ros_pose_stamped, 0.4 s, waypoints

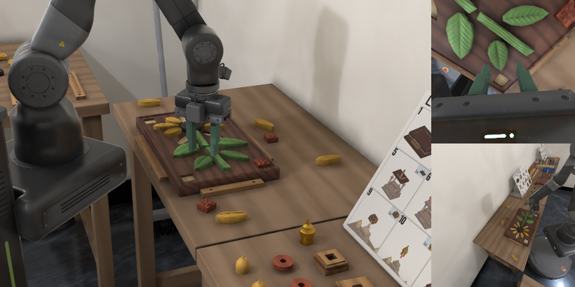R 224 -291 77, 0 0 -100, 7 -100 0, 42. Camera -822 -928 679, 78 45 -44, 50 -86 0
pose: {position: {x: 0.2238, y: -0.2907, z: 0.0765}, orientation: {x: 0.999, y: 0.035, z: 0.001, w: 0.000}}
gripper: {position: 0.0419}

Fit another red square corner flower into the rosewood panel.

pose: {position: {x: 0.1462, y: -0.3435, z: 0.0888}, orientation: {x: 0.999, y: -0.049, z: 0.001, w: -0.001}}
gripper: {position: 0.0469}
